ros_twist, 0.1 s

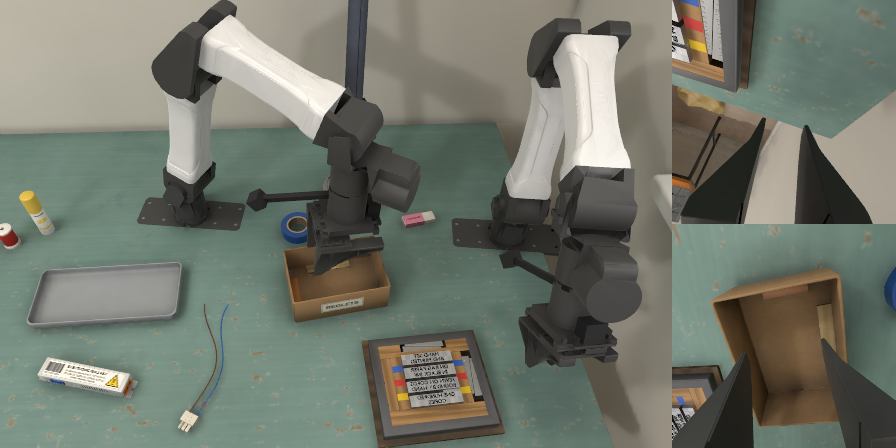R 212 -43 97, 9 -6 -99, -96 -28 -7, 58. L 356 293 90, 47 1 -88, -24 96 -11, 30. Camera 735 34 795, -65 -5 -76, -9 100 1

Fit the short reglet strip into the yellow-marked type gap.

right_twist: {linear: {x: -0.007, y: -0.015, z: -0.014}, angular: {x: -0.07, y: 0.00, z: 0.01}}
right_gripper: {position: 0.058}
left_twist: {linear: {x: 0.000, y: 0.000, z: 0.000}, angular: {x: 0.00, y: 0.00, z: 0.00}}
left_gripper: {position: 0.030}
